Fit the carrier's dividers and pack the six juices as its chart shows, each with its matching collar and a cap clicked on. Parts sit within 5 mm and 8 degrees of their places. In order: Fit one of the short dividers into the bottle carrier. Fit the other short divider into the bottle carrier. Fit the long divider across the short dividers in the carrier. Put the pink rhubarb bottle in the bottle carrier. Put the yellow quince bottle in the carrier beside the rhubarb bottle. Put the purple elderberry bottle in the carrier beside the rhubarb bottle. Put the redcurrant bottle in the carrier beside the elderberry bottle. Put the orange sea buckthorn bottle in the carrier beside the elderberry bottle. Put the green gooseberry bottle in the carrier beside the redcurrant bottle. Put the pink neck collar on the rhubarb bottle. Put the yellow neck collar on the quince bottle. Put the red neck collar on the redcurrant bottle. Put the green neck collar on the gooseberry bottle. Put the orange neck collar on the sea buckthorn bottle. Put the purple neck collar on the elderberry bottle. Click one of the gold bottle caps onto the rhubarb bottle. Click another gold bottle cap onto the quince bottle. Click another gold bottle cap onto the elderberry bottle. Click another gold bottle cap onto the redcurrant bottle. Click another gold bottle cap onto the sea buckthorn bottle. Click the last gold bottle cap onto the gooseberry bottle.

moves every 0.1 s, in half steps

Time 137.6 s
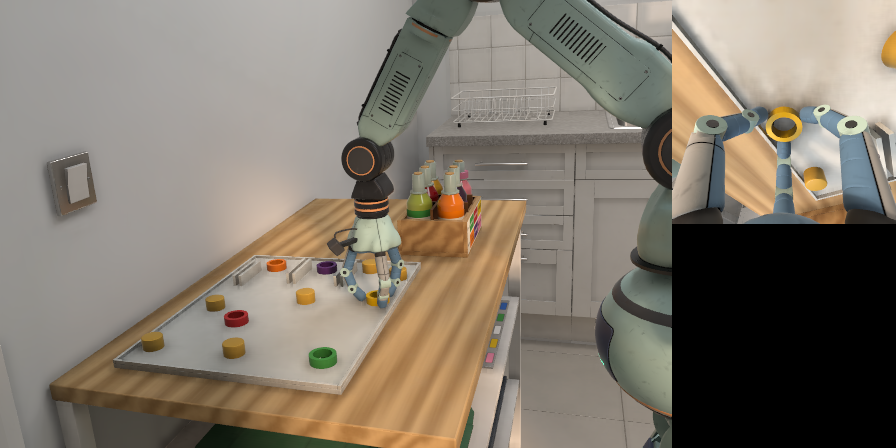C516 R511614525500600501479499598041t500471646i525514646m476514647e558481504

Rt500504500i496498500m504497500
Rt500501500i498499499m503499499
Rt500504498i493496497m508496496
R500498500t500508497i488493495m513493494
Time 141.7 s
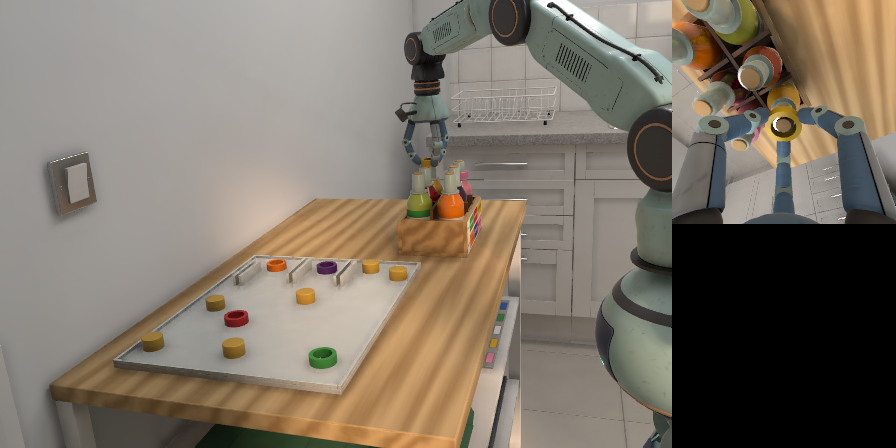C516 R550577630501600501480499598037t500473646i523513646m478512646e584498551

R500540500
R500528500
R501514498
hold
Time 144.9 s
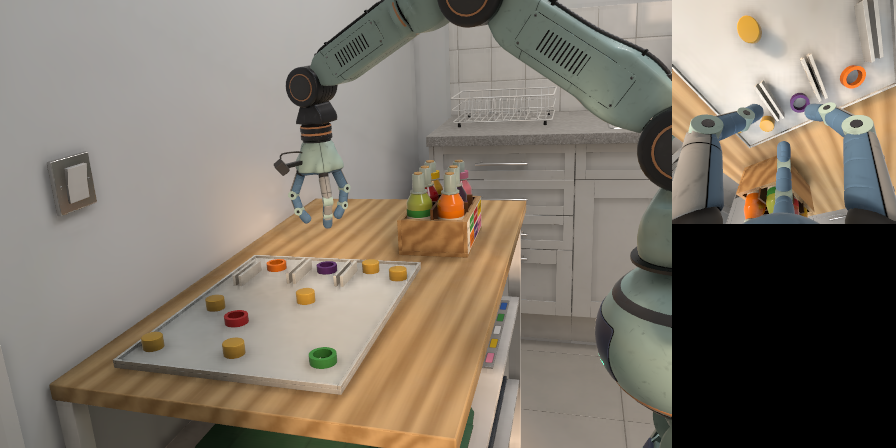C516 R486587557501600501480499598055t500465647i531518647m470517646e555490515

R430526421
R430524421
R430524421
R430526421
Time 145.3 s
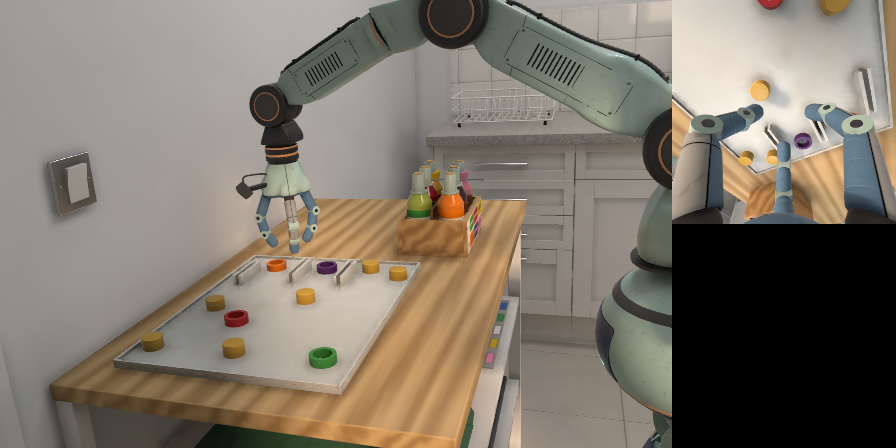C516 R471592540500600501480499598055t500465647i531518647m470517646e546497508

R430526421
R430526421
R431528423
R437534429
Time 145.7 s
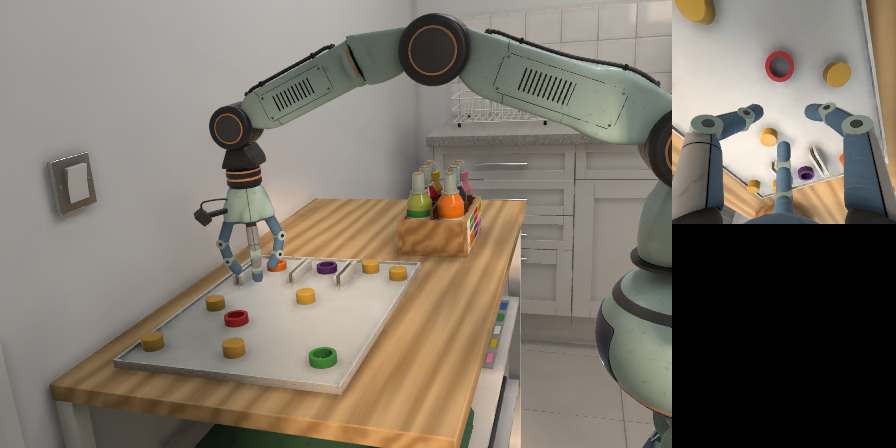C516 R456598522500600501480499598055t500465647i531518647m470517646e536511500

R445536439
R469536464
R490532488
R500518500
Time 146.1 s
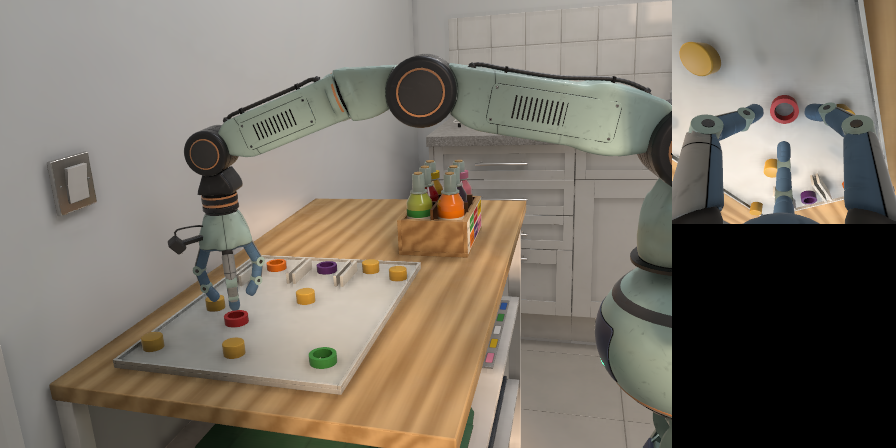C516 R448605514500600501480499598055t500465647i531518647m470517646e531523496

R499506502499500502500
hold
R500500500
hold
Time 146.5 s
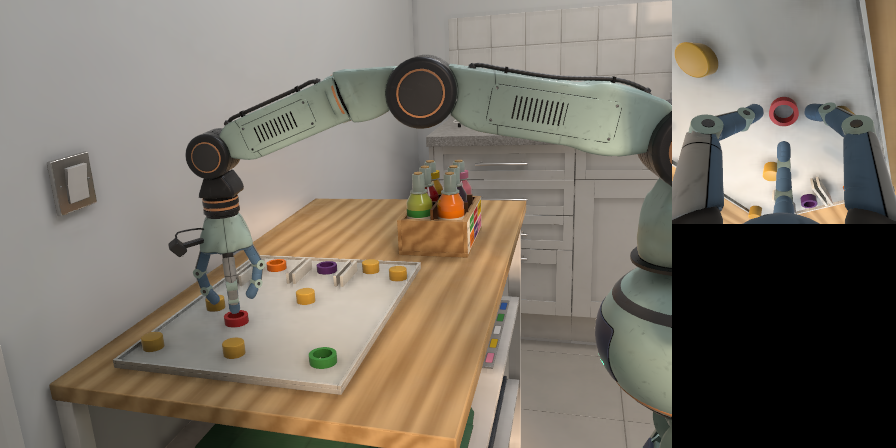C516 R448606514499600501480499598055t500465647i531518647m470517646e531523497

hold
R502510501
R502520501
R500528500
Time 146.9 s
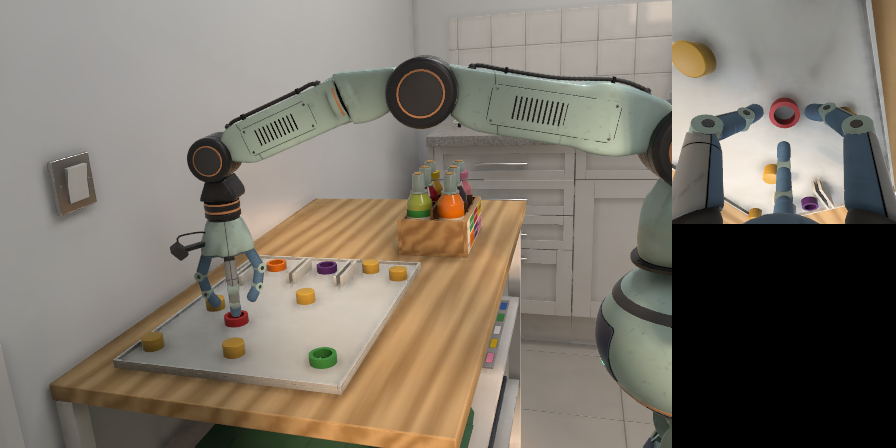C516 R448609514500600501480499598055t500465647i531518647m470517646e531523497

R497530501t500506500i495497500m504498500
R499526502
R500518500t500506500i495497500m504498500
R500508500t500506500i495497500m504498500
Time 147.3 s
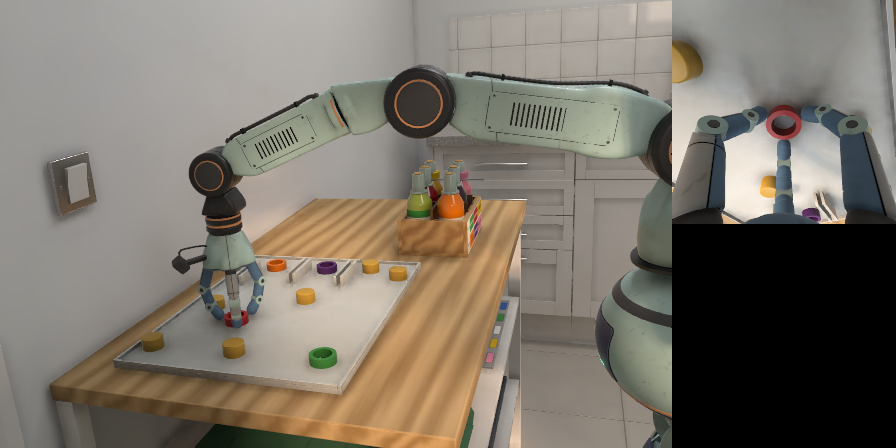C516 R448614514500600501480499598045t500471647i526515647m473515646e530527497

Rt500506500i495497500m504498500
Rt500506500i495497500m504498500
Rt500502499i498499499m501499500
Rt500505498i493496497m506496498
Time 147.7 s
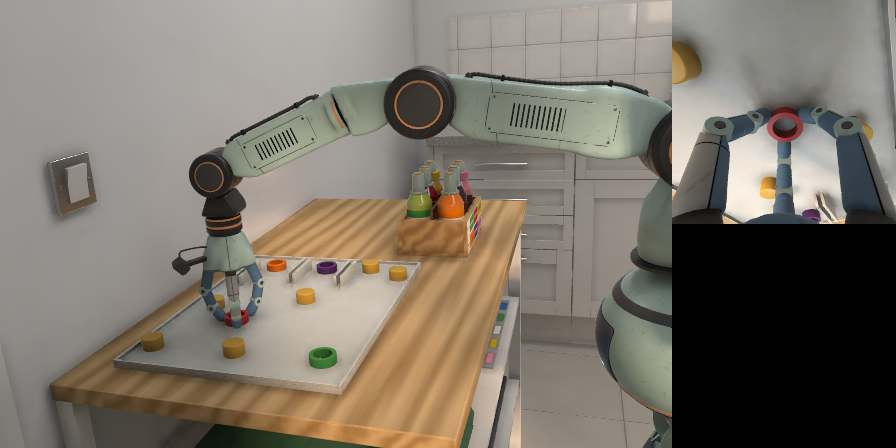C516 R448614514499600501480499598039t500474647i524514647m475515647e530527497

Rt500509496i487492494m512493495
Rt500512495i485491493m515491493
R500490500m514492494
R503476504
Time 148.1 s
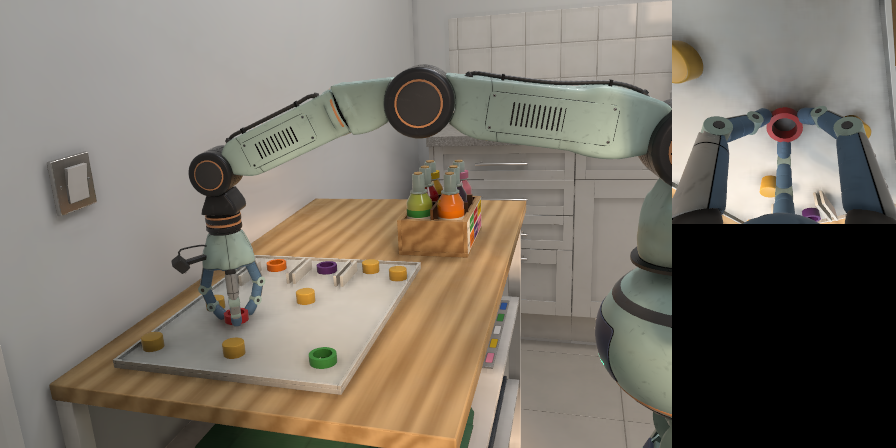C516 R448613514499600501480499598036t500475646i522513646m476514646e530526497

R519464525
R535460551
R547460572
R554464580
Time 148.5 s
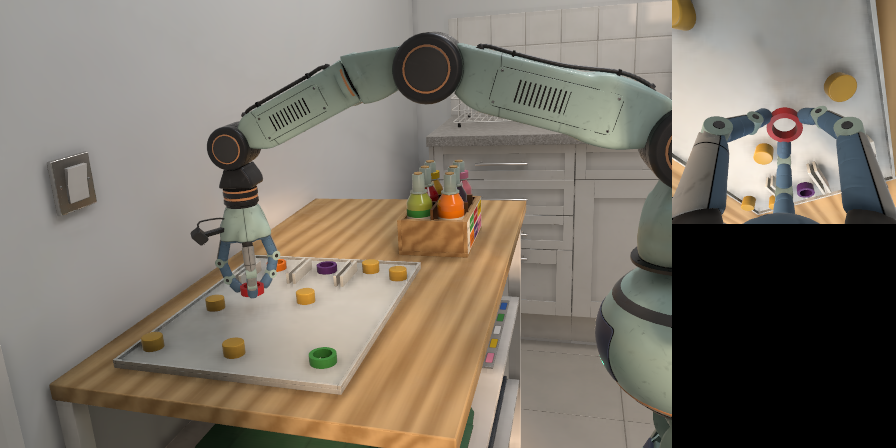C516 R456604526499600501480499598036t500475646i522513646m476514646e535515502

R556466581
R558468582501502498500
R557470584
R555470583
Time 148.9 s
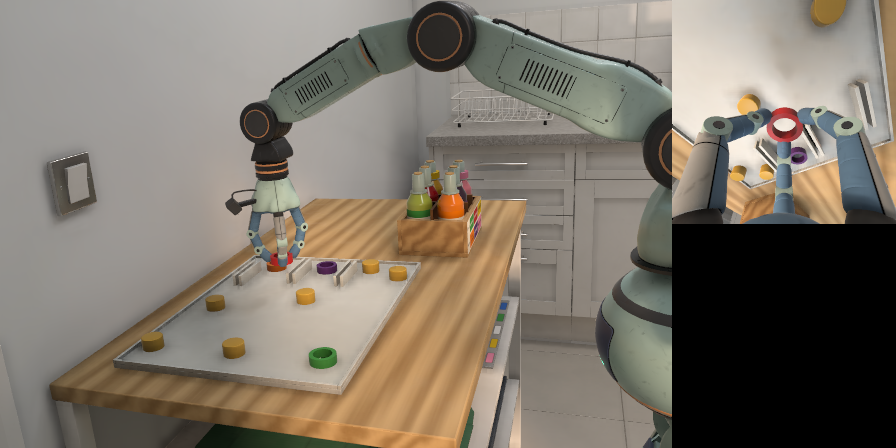C516 R469597545500600501481499598036t500475646i522513646m476514646e542504510

R558470582500502500500
R562470582
R564470579
R565468577
